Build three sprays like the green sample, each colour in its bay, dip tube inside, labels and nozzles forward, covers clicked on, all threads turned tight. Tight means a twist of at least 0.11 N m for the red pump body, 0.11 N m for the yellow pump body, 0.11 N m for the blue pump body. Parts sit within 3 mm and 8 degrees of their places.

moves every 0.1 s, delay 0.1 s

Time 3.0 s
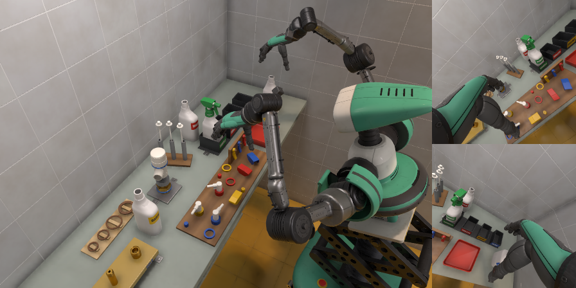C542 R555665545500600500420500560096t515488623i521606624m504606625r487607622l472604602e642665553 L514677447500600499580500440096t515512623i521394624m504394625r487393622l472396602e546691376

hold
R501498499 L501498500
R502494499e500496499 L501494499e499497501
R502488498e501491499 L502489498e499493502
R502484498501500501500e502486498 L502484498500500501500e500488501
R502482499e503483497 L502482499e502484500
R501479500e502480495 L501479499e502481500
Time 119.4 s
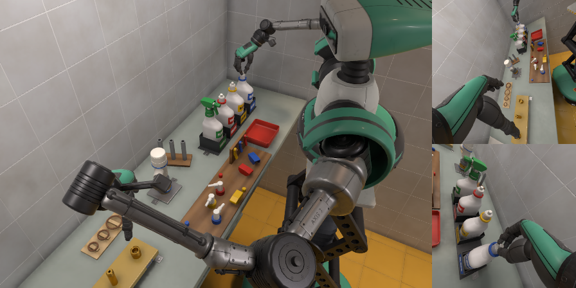C542 R529700592496600499404496472003t515538625i524557626m506554625r490542557l478542552e617631553 L453643354500600500510500400096t515512623i521394624m504394625r487393622l472396602e525634318

hold
Rt501506498i499495498m500499499
R500500500t500502500i500498500m500499500
Rt500499500i500501500m500501500
R500498500
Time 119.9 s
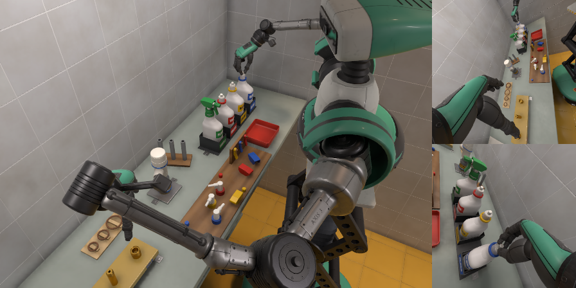C542 R529700592496600499404496472004t515537625i525557626m506555625r490542557l478542552e617631553 L453643354500600500510500400096t515512623i521394624m504394625r487393622l472396602e525634318

R500488500t500499500i500502500m500501500
R498475497t500499500i500502500m500502500
R490468487t500495500i500505500m500506500
R481466477t500490499i499510499m500512500r500500502l500498503e503501499
R475468467t500488499i499510499m500512500r500497504l500499503 Le501497499
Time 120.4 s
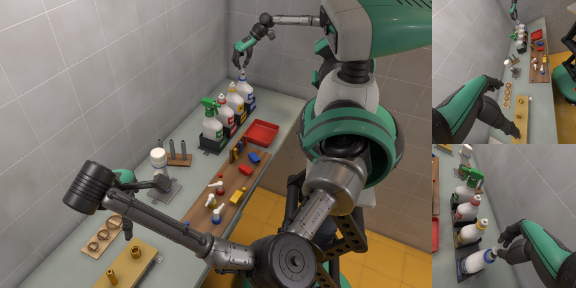C542 R526690589496600499404496472012t515534625i525562626m506560625r490542557l478541552e619630553 L453643354500600500510500400096t515512623i521394624m504394625r487393622l472396602e525634318

R472473461i499506500r500498506e497500502
R471476456t500496500r500500504l501498503e495499503
R473483454m501501500r500501503l501498503e492501503
R474485452r500500502e491499503
R475490450r500500502l500500502
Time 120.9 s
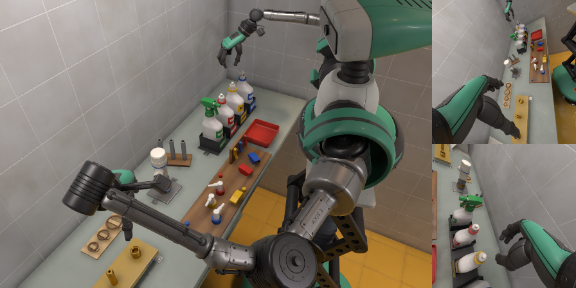C542 R512677567496600500404496472031t514524624i524570626m506570625r490541564l479538558e617630553 L453643354500600500510500400096t515512623i521394624m504394625r487393622l472396602e525633317

R477493448499505500500
R479496447499511500500
R482501447499515500500
R484504446499518500500r500500501
R486507445499520500500
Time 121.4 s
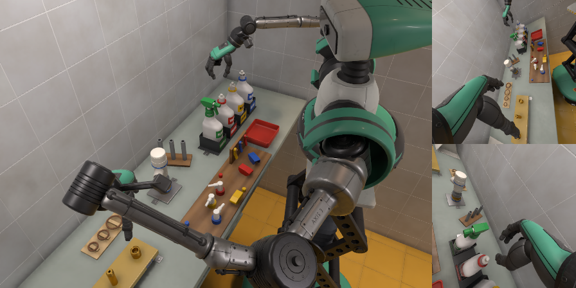C542 R501676540497600500401497488031t514524624i523570626m507570625r490541565l479539559e611629555 L453643354500600500510500400096t515512623i521394624m504394625r487393622l472396602e525633317

R487510446499520500500
R489514447499520499500e459501503
R492517447500520499500e451500500
R494518447500520500500
R496522448500520500500
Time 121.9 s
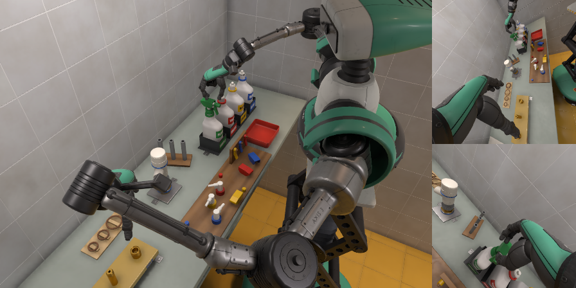C542 R495682511498600500403498524031t514524624i523570626m507570625r490541566l479539559e592630557 L453643354500600500510500400096t515512623i521394624m504394625r487393622l472396602e525633317

R497524449499520500500
R499527450500520500500
R501529451500520499500e438516470
R503530452500519499500
R504532454500519500500
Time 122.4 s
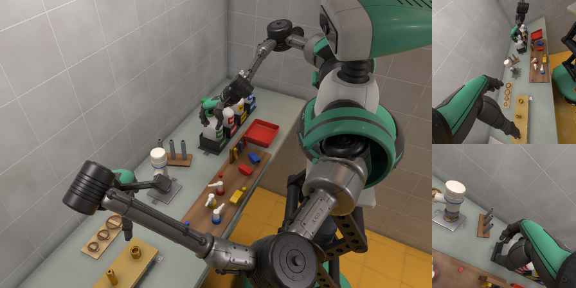C542 R494695487498600501416498554031t514524624i523570626m507570625r490541566l479539559e559637547 L453643354500600500510500400096t515512623i521394624m504394625r487393622l472396602e525633317

R506534455500520500500
R508536457500520500500
R509538459500519500500e470525449
R509539462500519500500e476520451
R509538466500518500500e485523455
